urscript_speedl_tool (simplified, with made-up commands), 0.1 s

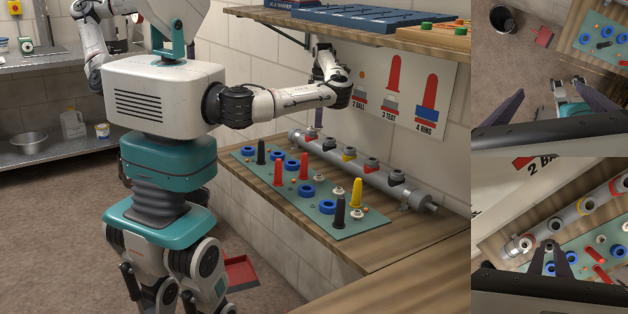R 296 570 1528, 0 100 0, -17 0 -98, 20. L -218 393 1567, 0 100 0, 85 0 -53, 128. Base. Camera 718, 0 42 91, 100 1 0

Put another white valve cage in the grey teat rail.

right: speedl(in_tool([0.117, 0.023, 0.018, 0.00, 0.00, 0.00]), a=5)
right: rq_move(225)
left: speedl(in_tool([0.000, 0.000, 0.000, 0.00, 0.00, 0.00]), a=5)
left: rq_move(0)
set_base([0.000, 0.000, 0.00])
